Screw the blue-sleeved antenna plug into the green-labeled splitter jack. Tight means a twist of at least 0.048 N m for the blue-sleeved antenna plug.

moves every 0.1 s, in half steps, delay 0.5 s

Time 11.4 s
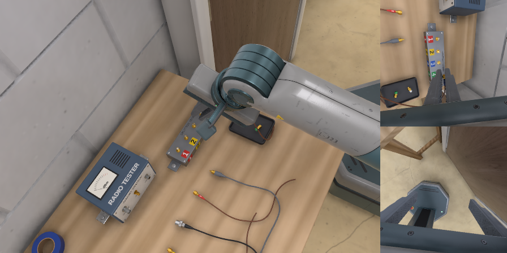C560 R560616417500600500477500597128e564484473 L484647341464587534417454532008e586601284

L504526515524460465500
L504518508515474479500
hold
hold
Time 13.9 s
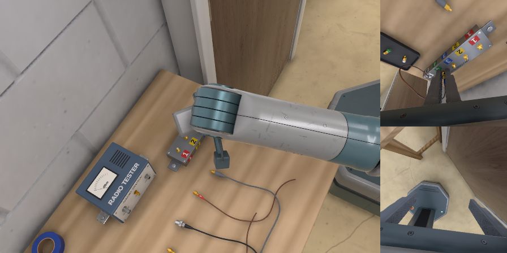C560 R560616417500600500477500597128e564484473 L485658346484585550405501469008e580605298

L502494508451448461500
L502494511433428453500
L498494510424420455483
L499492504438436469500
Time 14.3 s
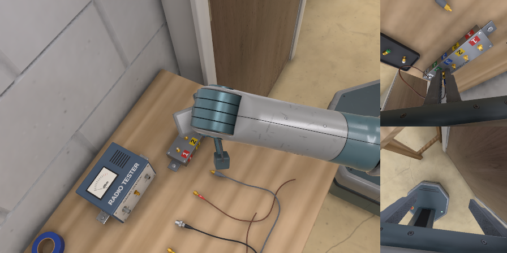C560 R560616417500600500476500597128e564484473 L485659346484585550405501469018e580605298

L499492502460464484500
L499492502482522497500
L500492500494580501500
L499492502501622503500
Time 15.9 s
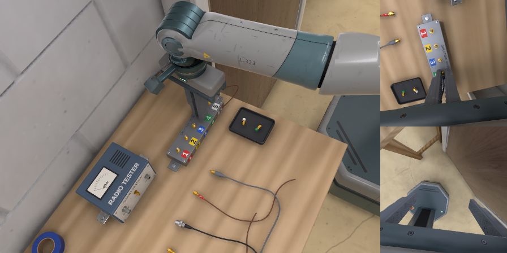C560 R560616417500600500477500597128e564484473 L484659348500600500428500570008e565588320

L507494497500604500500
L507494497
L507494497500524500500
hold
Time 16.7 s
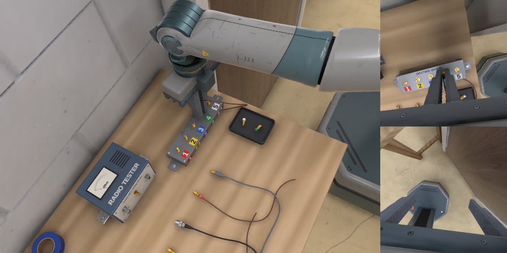C560 R560616417500600500476500597128e564484473 L484659348500600500563500577008e565585319

hold
hold
hold
hold
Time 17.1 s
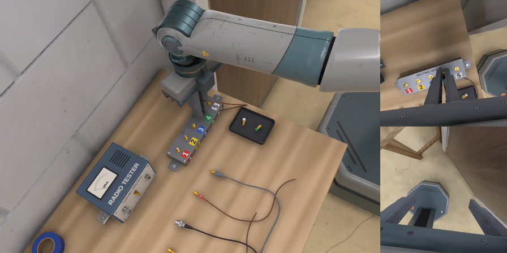C560 R560616417500600500476500597128e564484473 L484659348500600501566500575008e565585319

L507496497501454498510
L507494497501406498506
L505494496501368498500
L504496498501354498500
L504498498498348499500e498504513
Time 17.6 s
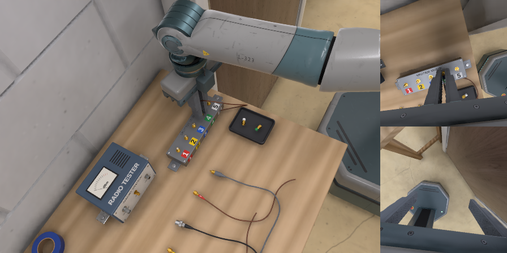C560 R560616417500600500476500597128e564484473 L484659348500600500566500575008e565585319

L503500499498346499500
L503498499498346499500
L504498501500346500500
L504498501500346500500
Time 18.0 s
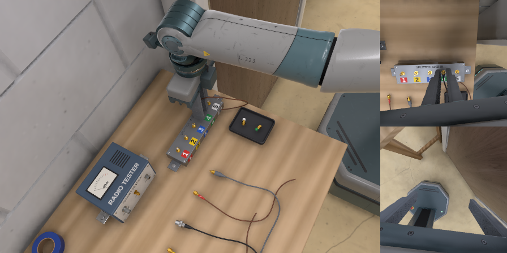C560 R560616417500600500476500597128e564484473 L484658348500600501533499594014e565586319

L506498499500344500500e498508510
L504498498500344500500
L503498499500344500500
L503498499500346500500
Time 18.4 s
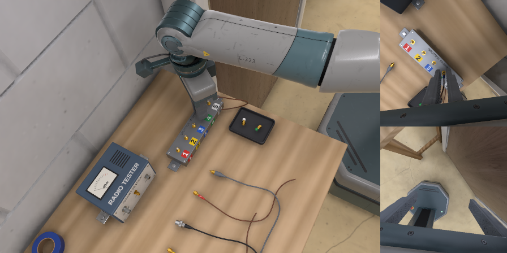C560 R560616417500600500477500597128e564484473 L484658348500600500451500587014e565587320

L504498501501346498500
L504498498500364500486e496504512
L503498499500408500500
L503496499500470500500
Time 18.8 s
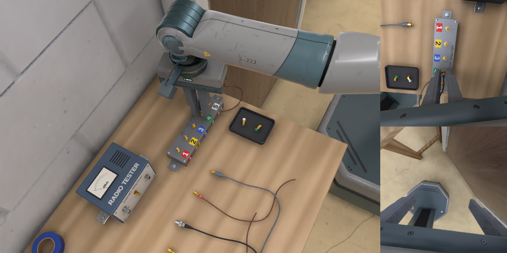C560 R560616417500600500476500597128e564484473 L484658348500600500402500521014e566589321

L503496499500544500500
L503496499500600500500
L503496499501634503500
L503496499501648503500
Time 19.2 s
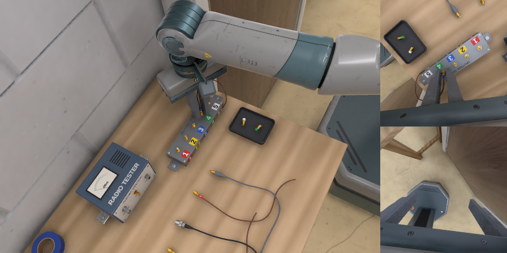C560 R560616417500600500477500597128e564484473 L484658348501600501419501441008e566592322

L503498499502652501500
L503498499500654500500e495478504
L503498499500654500500
L503498499501654503500
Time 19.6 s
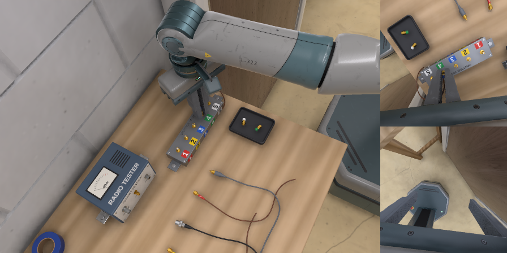C560 R560616417500600500477500597128e564484473 L484658348501600501421501439008e566591322

L503498499502654501500
L503498499502654501500
L503498499501654503500
L503498499501654503500
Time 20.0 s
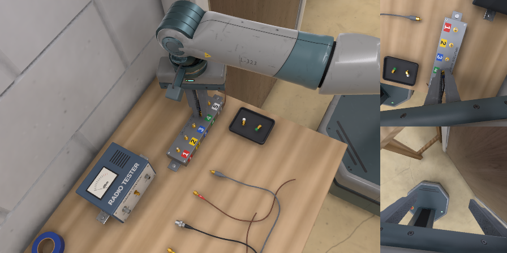C560 R560616417500600500476500597128e564484473 L484658348501600501403500525008e566589321

L503498499501654503500e495486504
L503498499499654502500
L503498499499626502500
L504498498500578500510
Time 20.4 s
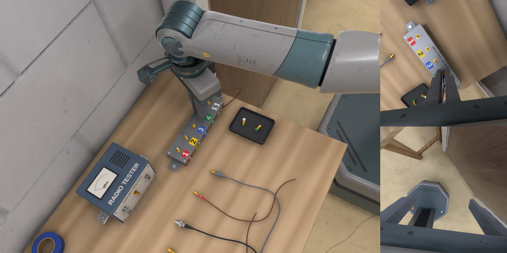C560 R560616417500600500477500597128e564485473 L484658348501600501455499589008e565587320

L503498499500506500506
L503498499500436500500
L504498501500386500500
L506496499500360500500e497504508
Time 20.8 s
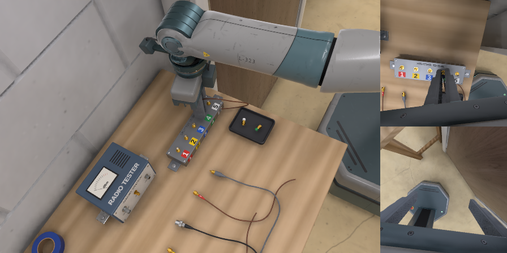C560 R560616417500600500477500597128e564485473 L484658348500600501537499593008e565586319

L504496498498352499500
L503496499498348499500
L504498501500346500500
L504498501500346500500
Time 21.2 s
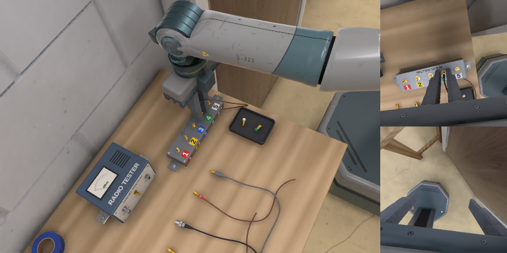C560 R560616417500600500477500597128e564485473 L484659348501600501554499584014e565586320

L506498499500346500500
L504498498500344500500e496506512
L503498499500344500500
L503498499500344500500
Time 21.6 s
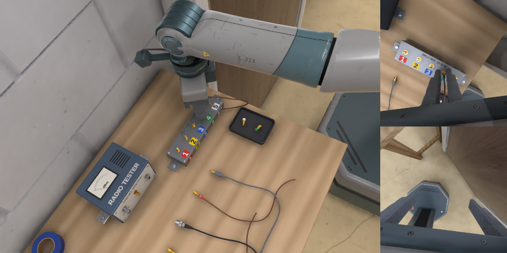C560 R560616417500600500476500597128e564484473 L484658348500600500490500599014e565587320

L503498499501346498500
L503498499499346497500
L506498499498350499486e499506516
L504498501498390499500
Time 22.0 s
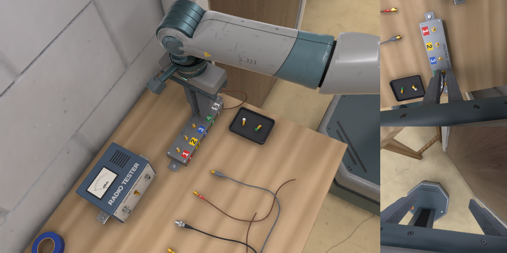C560 R560616417500600500476500597128e564484473 L485658348500600500413500549014e566589320

L503498499499442502500
L503498499502516501500
L503498499502580501500
L503498499502624501500
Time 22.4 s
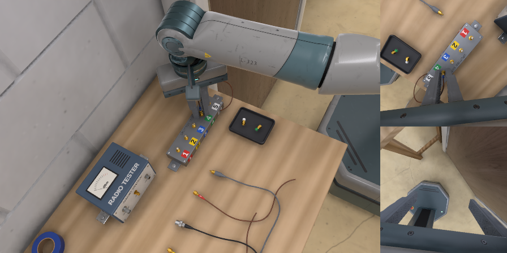C560 R560616417500600500476500597128e564484473 L484658348501600501406501466014e566591322

L503498499501644503500
L503498499501650503500e494484498
L503498499501652503500
L503498499500654500500
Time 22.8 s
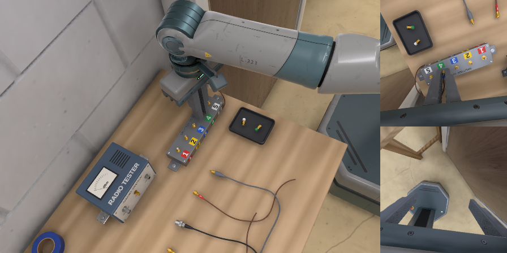C560 R560616417500600500477500597128e564484473 L485658348501600501430501429008e566591322

L503498499500654500500
L503498499500654500500
L503498499501656503500e493486503
L503498499501656503500
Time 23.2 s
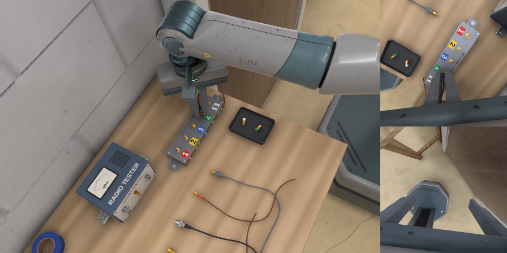C560 R560616417500600500476500597128e564484473 L484658348500600501400500495008e566590321

L503498499502656501500
L503498499502654501500
L503498499502654501500
L503498499501640503500
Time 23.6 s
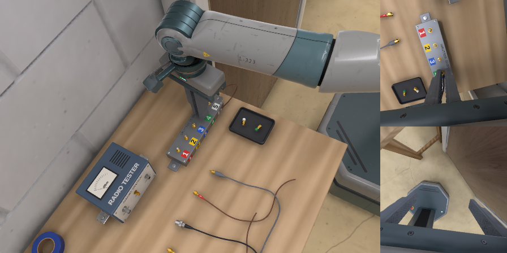C560 R560616417500600500476500597128e564484473 L484658348501600501423500564008e565588321

L504498498501596503500
L504498498499552502500
L504498498500520500500
hold
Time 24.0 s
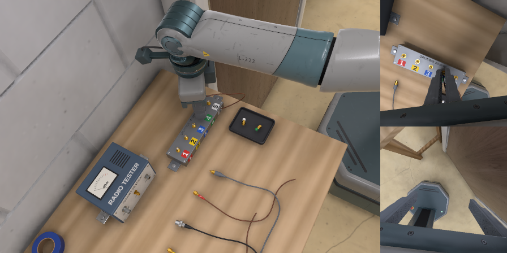C560 R560616417500600500477500597128e564484473 L484658348501600501509499600008e565586320

hold
hold
hold
L504498498500452500510e498496506
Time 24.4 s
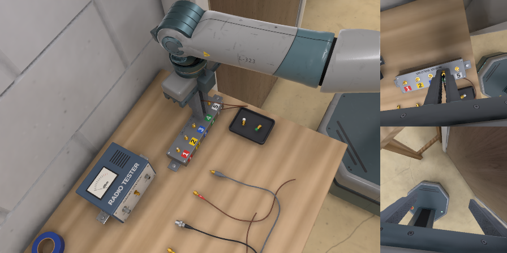C560 R560616417500600500477500597128e564484473 L484658348500600501564499577008e565586319

L504498498500406500506
L503498499498368499500
L503498502498354499500
L503498502498348499500e499504516
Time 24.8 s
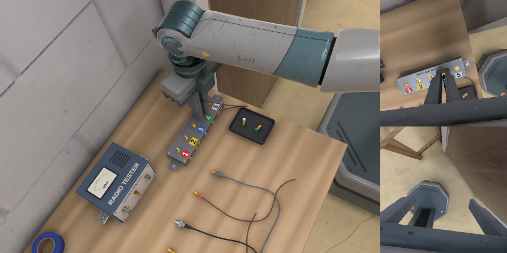C560 R560616417500600500477500597128e564484473 L484658348501600501566499575008e565586319

L504498501500346500500
L504498498500346500500
L504498498500346500500
L504498501501344498500
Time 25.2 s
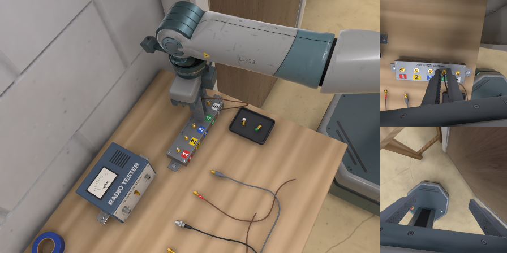C560 R560616417500600500476500597128e564484473 L484659348500600501523499597014e565586319

L504498501500344500500e498508513
L503498499500344500500
L503498499500346500500
L503498499500346500500
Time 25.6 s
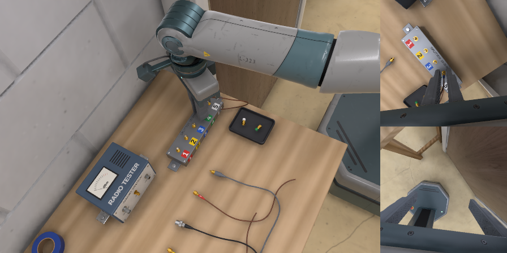C560 R560616417500600500477500597128e564484473 L484659348500600500442500582014e565588320

L504498501499346497500e500504517
L504498501498364499486
L503496499500408500500
L503496499500470500500
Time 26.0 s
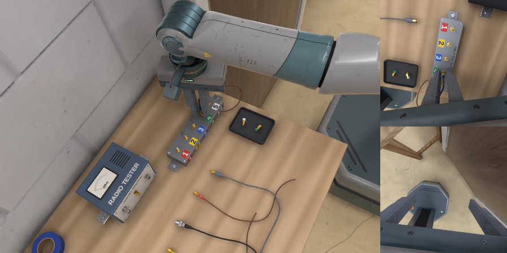C560 R560616417500600500477500597128e564484473 L484658348500600501400500510014e566589321

L503498499502544501500
L503498499502600501500
L503498499501634503500
L503498499501646503500e493482500
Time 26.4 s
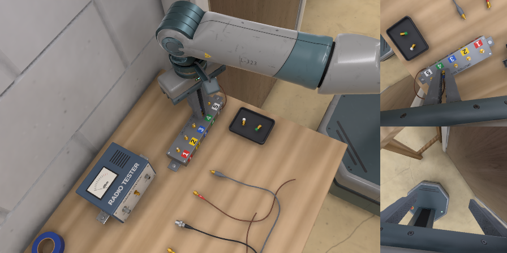C560 R560616417500600500476500597128e564484473 L484659348501600500424501435008e566591322

L504498498499652502500
L504498498500654500500
L504498498500654500500
L503498499500654500500
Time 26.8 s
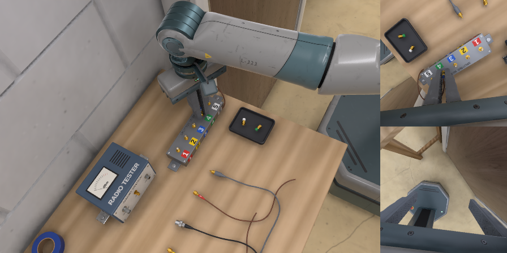C560 R560616417500600500476500597128e564484473 L484659348500600501411501454008e566591322

L503498499501654503500
L503498499501654503500
L503498499502654501500e499484502
L503498499501656503500
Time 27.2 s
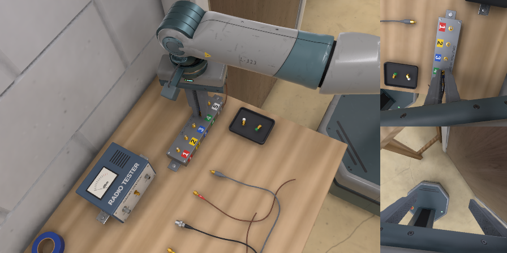C560 R560616417500600500476500597128e564484473 L484659348500600501403500525008e565589320

L503498499501656503500
L503498499499654502500
L503498499499624502500
L503498499500578500510
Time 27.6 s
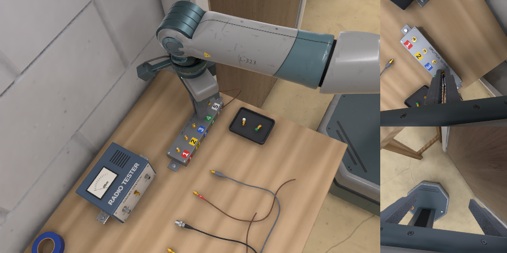C560 R560616417500600500476500597128e564484473 L484659348500600501464499593008e565588320

L503498499500506500506
L503498499500438500500
L504498501500386500500e497500508
L504496501500360500500
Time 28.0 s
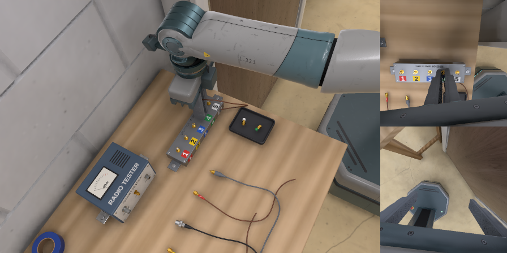C560 R560616417500600500477500597128e564484473 L484659348500600501547499588008e565586319

L504496498498350499500
L504496498500348500500
L503498499500346500500
L503498499500346500500
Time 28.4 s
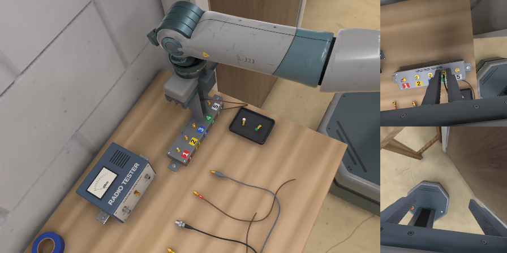C560 R560616417500600500477500597128e564484473 L484659348501600501548499588014e565586320

L504500501501344498500e497506515
L506500499499344497500
L504498498501344498500
L503496499500346500500
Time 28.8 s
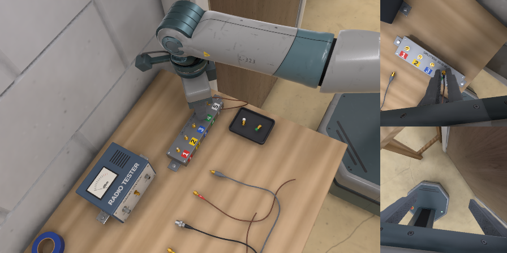C560 R560616417500600500476500597128e564484473 L484659348500600501469500595014e565587320

L503498499498346499500
L504498501498346499500
L504498501498350499486e500506514
L504498501500388500500
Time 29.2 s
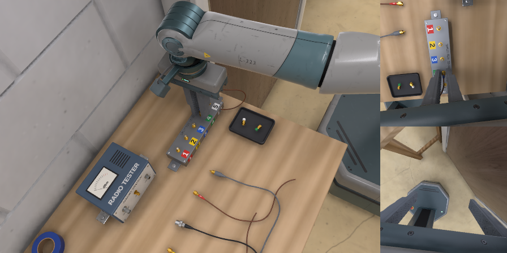C560 R560616417500600500477500597128e564484473 L484659348501600501408500539014e565589320

L503498499500442500500
L503498499500516500500
L503498499499580502500
L503498499501624503500
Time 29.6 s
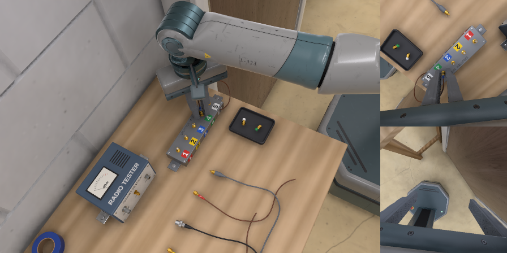C560 R560616417500600500477500597128e564484473 L484659348501600501410501456011e566591322

L503498499502644501500
L503498499502650501500e494482501
L503498499502654501500
L503498499501654503500
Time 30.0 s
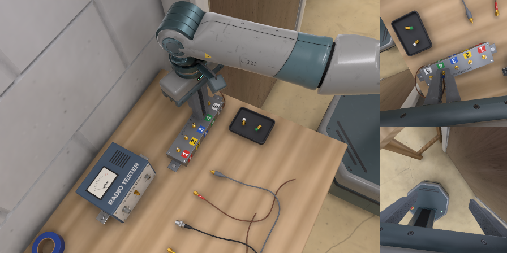C560 R560616417500600500476500597128e564485473 L485659348501600501425501434008e566591322

L503498499501654503500
L503498499499654502500
L503498499500654500500
L503498499500656500500e497482508
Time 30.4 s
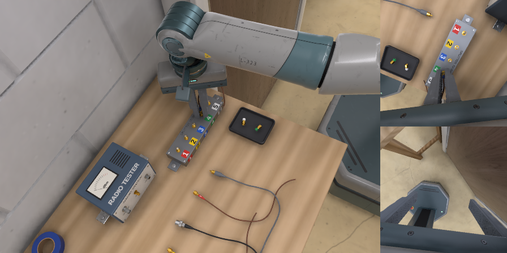C560 R560616417500600500476500597128e564485473 L484659348501600501400500505008e566590321

L503498499502656501500
L503498499502654501500
L503498499501654503500
L504498498501640503500
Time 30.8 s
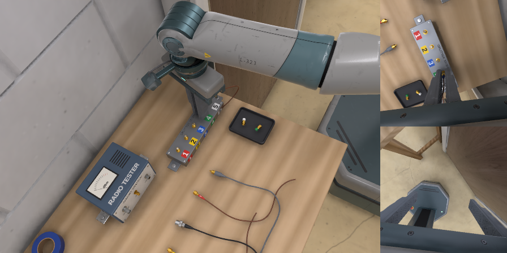C560 R560616417500600500477500597128e564485473 L484659348500600501438500579008e565589320

L504498498501598503500
L504498498500552500500
hold
hold
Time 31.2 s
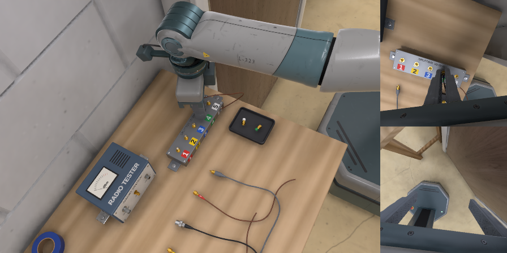C560 R560616417500600500476500597128e564484473 L484659348501600501519499598008e565586320

L503498499
hold
hold
L504498498500452500510e498496506
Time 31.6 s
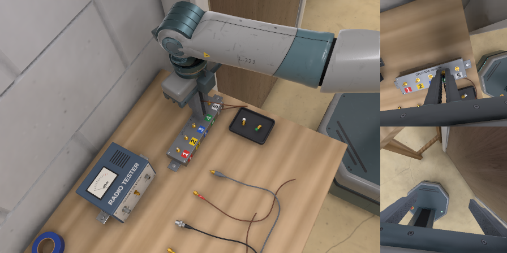C560 R560616417500600500477500597128e564484473 L484659348500600501565499576008e565586319

L504498498500404500506
L504498498500368500500
L504498501500354500500
L504498501498348499500
L504498501498346499500e497504515
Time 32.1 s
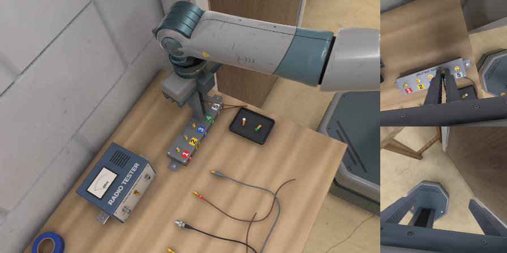C560 R560616417500600500476500597128e564484473 L484659348501600501566499576008e565586320

L504498501498346499500
L503498499500346500500
L503498499500346500500
L503498499500346500500
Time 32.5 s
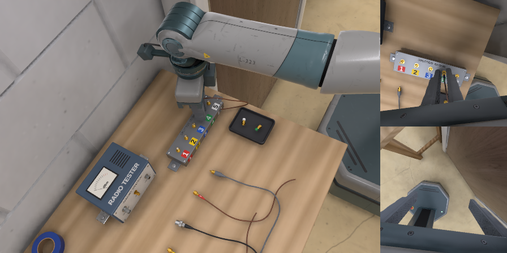C560 R560616417500600500476500597128e564484473 L484659348500600501513499599014e565587319

L504498501500344500500
L504496501500344500500e499506512
L504498501500344500500
L503498499500346500500
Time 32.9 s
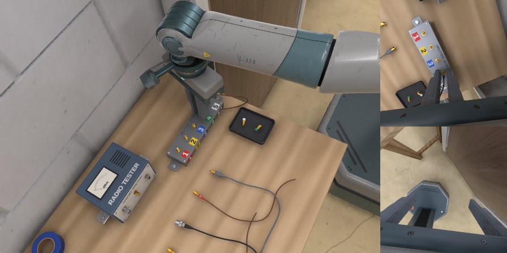C560 R560616417500600500477500597128e564485473 L484659348500600500426500568014e565588320

L504498498500364500486
L504498498500408500500
L503496499500470500500
L503496499500544500500
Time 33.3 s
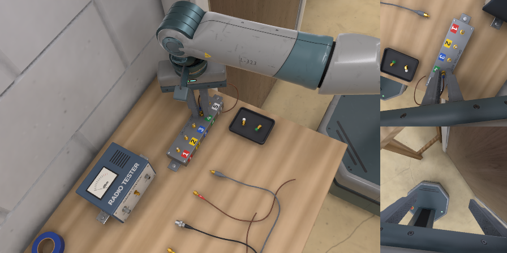C560 R560616417500600500477500597128e564485473 L484659348500600500401500488014e566590321

L503498499500600500500e495482504
L503498499502634501500
L503498499502648501500
L504498498502652501500
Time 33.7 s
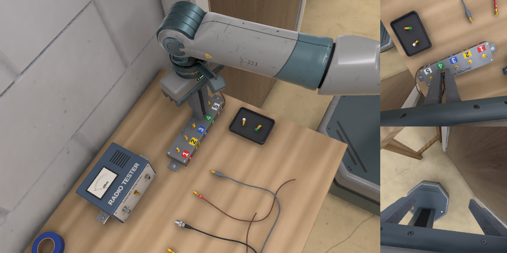C560 R560616417500600500477500597128e564484473 L484659348500600501430501429008e566592322

L504498498501654503500
L504498498501654503500
L503498499499654502500e494480505
L503498499499654502500
